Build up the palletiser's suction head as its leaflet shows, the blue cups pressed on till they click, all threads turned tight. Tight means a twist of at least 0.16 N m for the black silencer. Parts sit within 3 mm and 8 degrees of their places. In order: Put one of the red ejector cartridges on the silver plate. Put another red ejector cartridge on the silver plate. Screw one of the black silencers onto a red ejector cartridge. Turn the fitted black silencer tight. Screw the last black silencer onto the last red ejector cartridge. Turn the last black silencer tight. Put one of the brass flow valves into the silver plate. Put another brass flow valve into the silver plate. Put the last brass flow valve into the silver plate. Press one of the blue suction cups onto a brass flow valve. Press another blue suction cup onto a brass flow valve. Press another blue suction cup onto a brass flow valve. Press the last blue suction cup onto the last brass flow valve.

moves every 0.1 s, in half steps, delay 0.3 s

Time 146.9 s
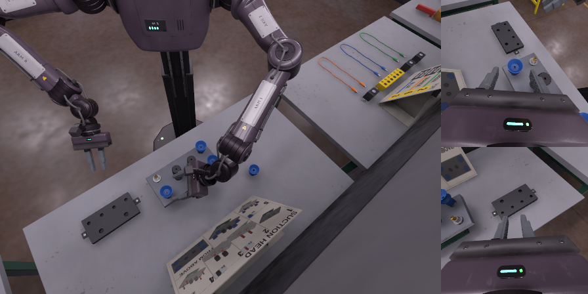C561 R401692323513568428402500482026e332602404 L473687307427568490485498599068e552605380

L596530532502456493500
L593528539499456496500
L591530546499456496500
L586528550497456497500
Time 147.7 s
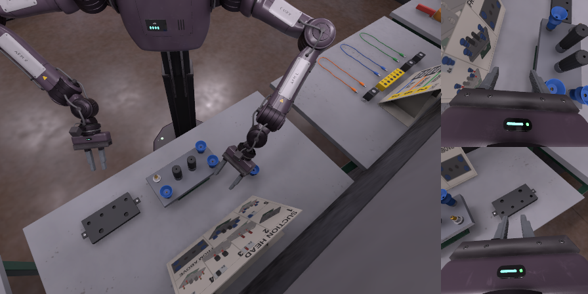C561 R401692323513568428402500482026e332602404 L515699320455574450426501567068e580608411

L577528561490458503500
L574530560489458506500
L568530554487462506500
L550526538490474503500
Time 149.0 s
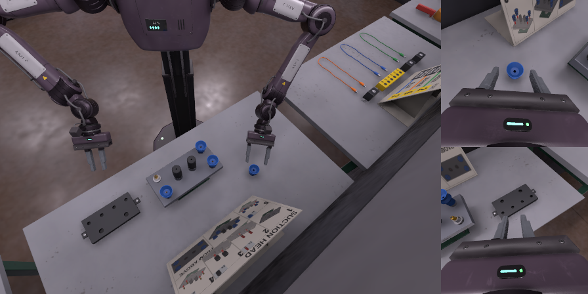C561 R401692323513568428402500482026e332602403 L549713345492565424401500511068e587610437

hold
hold
L499512492e496510480
L498528482e491520465
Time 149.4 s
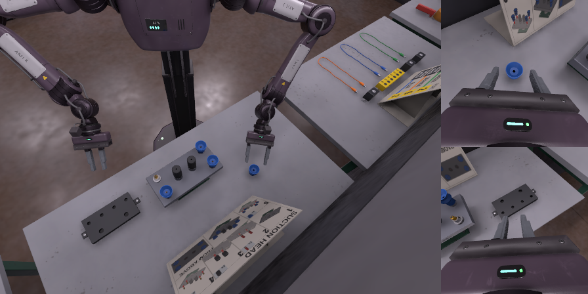C561 R401692323513568428402500482026e332602403 L549713345492565424401500511068e587610436

L494534475e488526462
L495534477500500500460e486526464
L496528482500500500460
L499518490500500500460
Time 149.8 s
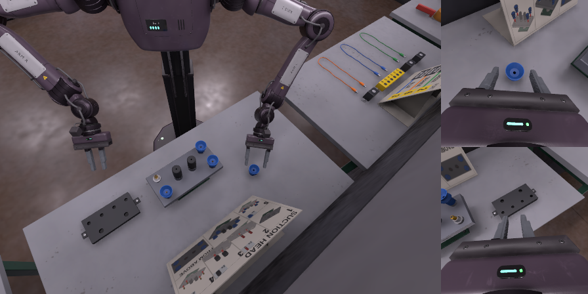C561 R401692323513568428402500482026e332603404 L548717342492564424401500511068e586612433

L499508496
L498502501500500500460
L501500502500498500460
L501500502500500500490
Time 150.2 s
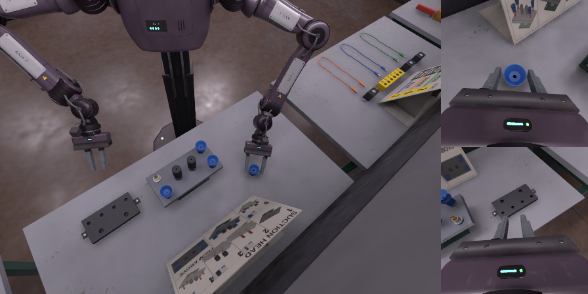C561 R401692322513568428402500482026e332603404 L548723339491565424401500511051e583617427

L501500502500500500490
L501500502500500500490
hold
hold
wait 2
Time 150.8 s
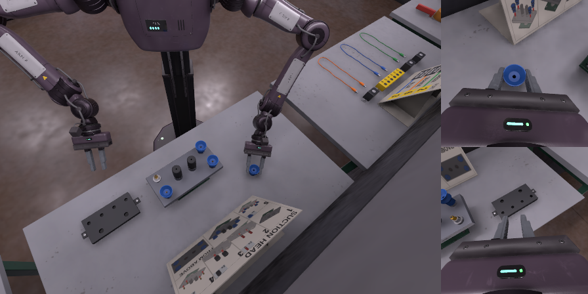C561 R401692323513568428402500482026e332603404 L548723338492564424401500511043e583617427

L496474499
L487450494
L467436475500502500500
L447436458
L430444447500502500500
L424456440500504500500
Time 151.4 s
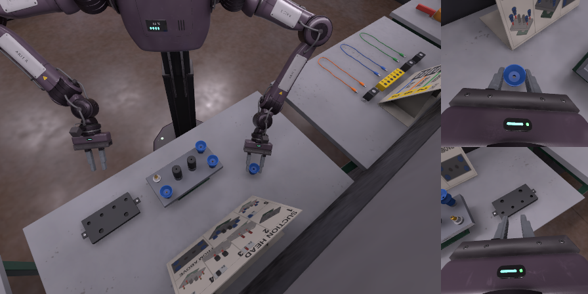C561 R401692323513568428402500482026e332603404 L546716337492565424401500511043e584615428

L423464439
L422470441500504500500e470512432
L420472442
L420472442500502500500
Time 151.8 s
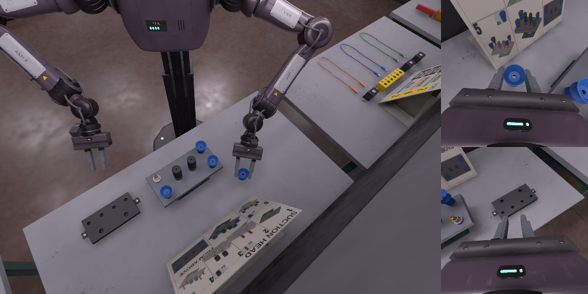C561 R401692323513568428402500482026e332603404 L531705324490565424401500513043e583614423

L418472447500502500500
L413472452500504500500
L410472462
L407470473500502500500
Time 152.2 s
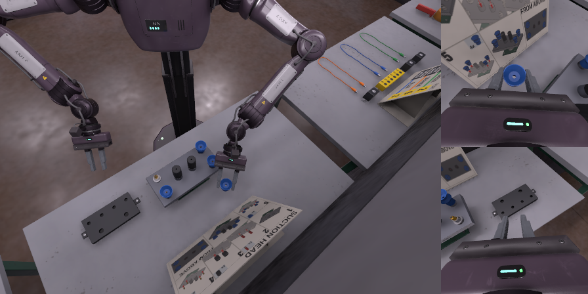C561 R401692322513568428402500482026e332603404 L513699311488565425401500515043e576617408

L404468489498504501500
L402468502
L403470519501502502500e452508461
L407474532501504502500
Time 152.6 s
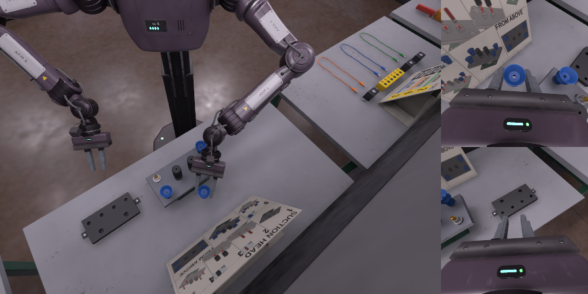C561 R401692322513568428402500482026e332603404 L493693303487565425402500517043e566620396

L410474542
L413478549500502500500
L414488551500504500500
L416504552
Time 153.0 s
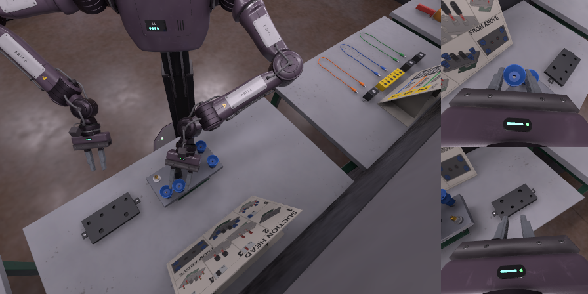C561 R401692323513568428402500482026e331603404 L471687307484564425402499520043e556622388

L434528542500502500500
L456548527
L482548514
L497534505
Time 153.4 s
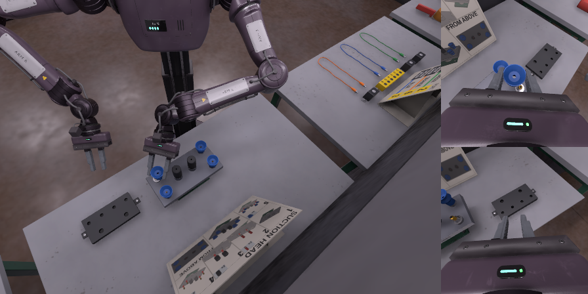C561 R401692323513568428402500482026e332603404 L452687317483564426402499522043e546627384

L503518503
hold
hold
hold
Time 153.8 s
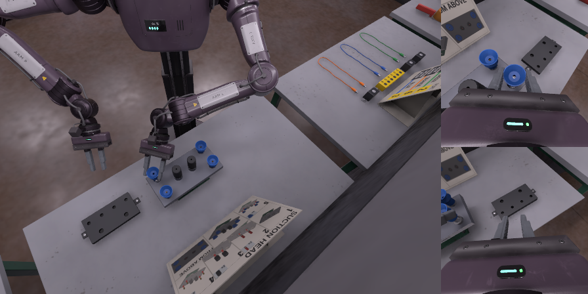C561 R401692322513568428402500482026e332603404 L448696319483565426402499522043e539629382

hold
hold
hold
L505500503
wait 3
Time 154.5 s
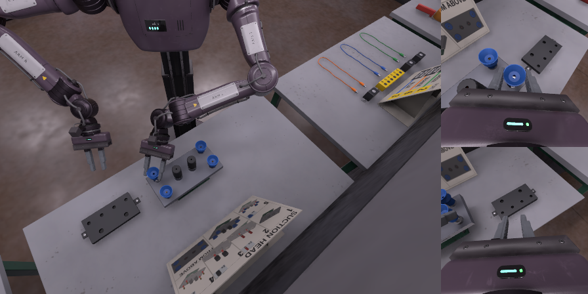C561 R401692323513568428402500482026e332603404 L448696320483565426403499522043e539629382

L503500501
L503504503
L503504503
hold
L501500502
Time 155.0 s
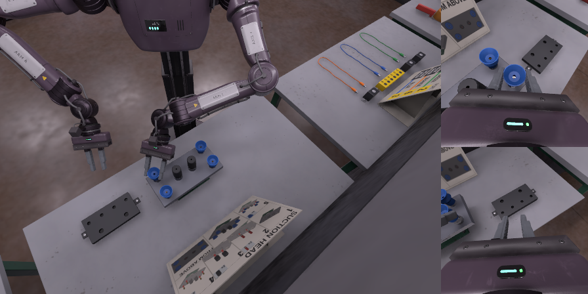C561 R401692323513568428402500482026e332603404 L448697319483565426402499522043e539628382

L501502504
L501502504
L501502504
L503504501
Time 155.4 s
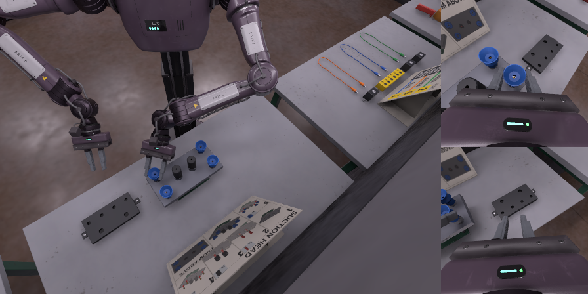C561 R401692323513568428402500482026e332603404 L448698319483565426402499522043e539628382

L503504501
hold
hold
L501506504
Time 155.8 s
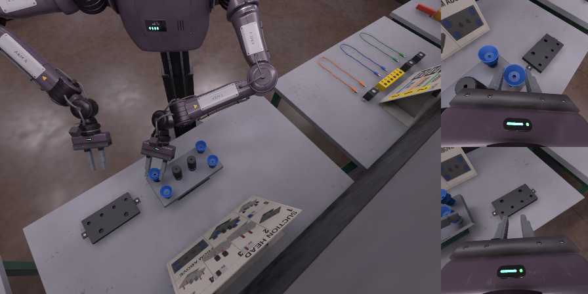C561 R401692323513568428402500482026e332603404 L448699320483565426402499522043e539629382

L501514504
L503516501
L503514501
L503514503
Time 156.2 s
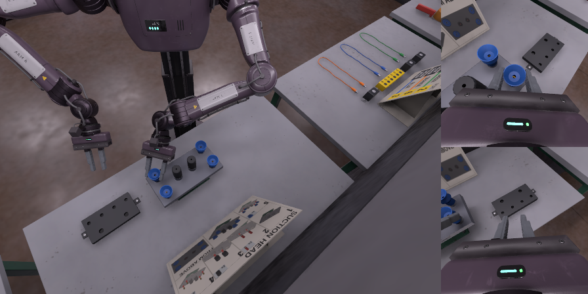C561 R401692323513568428402500482026e332603404 L448700320483565426403499522043e539629382

L503512503
L501504504
L501496504502502499519
L501494504
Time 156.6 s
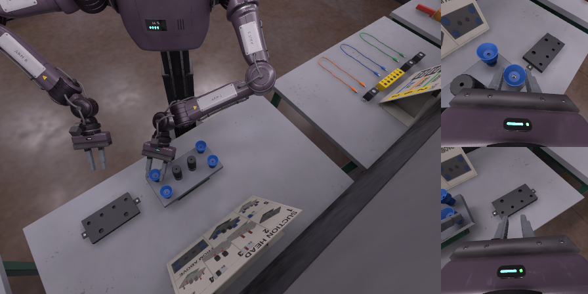C561 R401692323513568427402500482026e332603404 L448701320483564425402499522043e538628381

L501492502500500500500
hold
hold
L503500503
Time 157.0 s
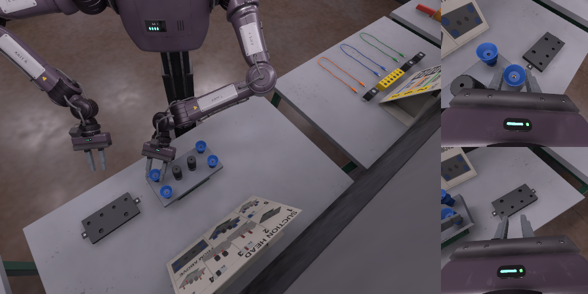C561 R401692322513568428402500482026e332603404 L448701319482564426403499522050e538629381

hold
hold
hold
hold
R501498502500500500540 L503476510
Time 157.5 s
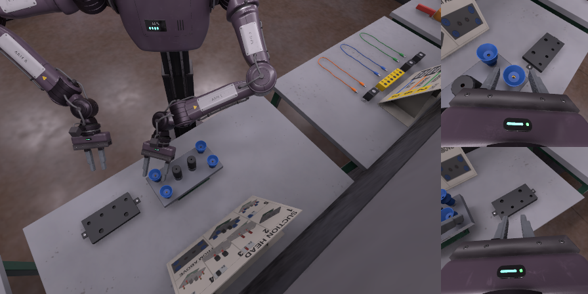C561 R401692323513568428402500482026e332603404 L448700320482564425403499522062e538629381

R501498502500500500540 L506452517500500500540
R503498503498500501540 L514434529500500500540
R503498503498500501540 L524426541500500500540
R503498503500500500540 L534426552500500500540
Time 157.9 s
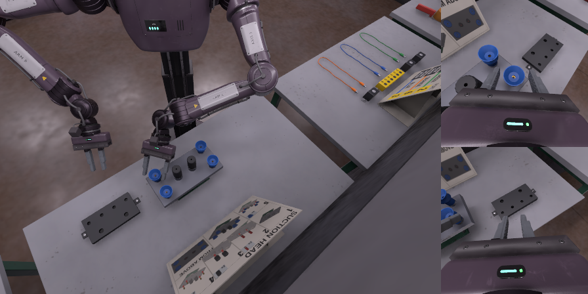C561 R401692322513568428402500482026e332603404 L449697321482564426403499522062e539628382

R501498504500500500540 L542436560500500500540
R501498502500500500538 L545448561500500500540
L544456559500500500540
L536470545500500500540
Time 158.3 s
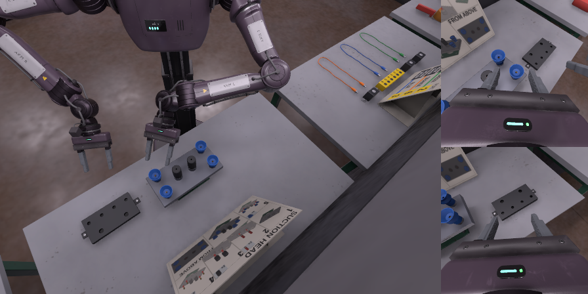C561 R401692322513567427402500482079e332603404 L454681330482564426403499523062e548628386

L524482530499498498540
L511492515499498498528
L504498507500500500500
hold
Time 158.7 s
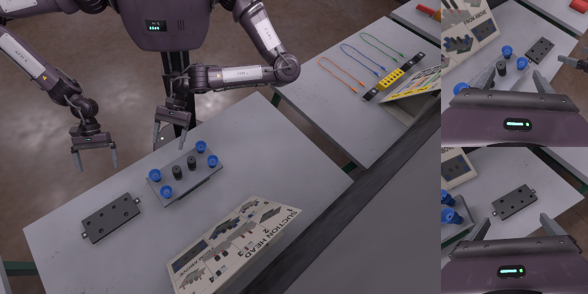C561 R401692322513567427402500482110e332603404 L462673341482564426403499523090e558631395

hold
hold
hold
hold
hold
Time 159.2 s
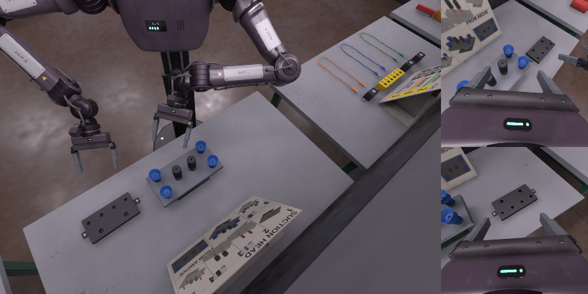C561 R401692322513568427402500482110e332603404 L463673342482565426403500523102e559632397

hold
hold
hold
hold
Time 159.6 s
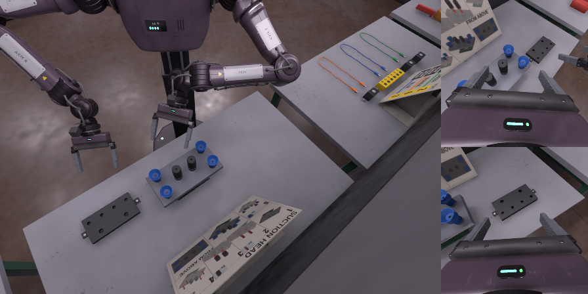C561 R401692322513567427402500482110e332603404 L463673342483565426403500523110e559632397

hold
hold
hold
hold
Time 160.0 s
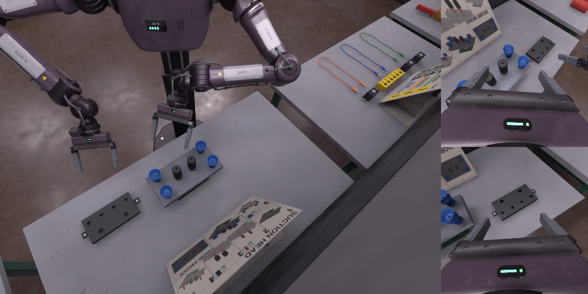C561 R401692322513567427402500482110e332603404 L463673342482565426403500523110e559632397

hold
hold
hold
hold
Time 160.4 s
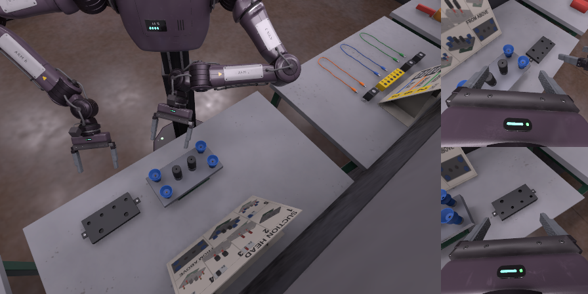C561 R401692322513567427402500482110e332603404 L463673342482565426403500523110e559632397

done
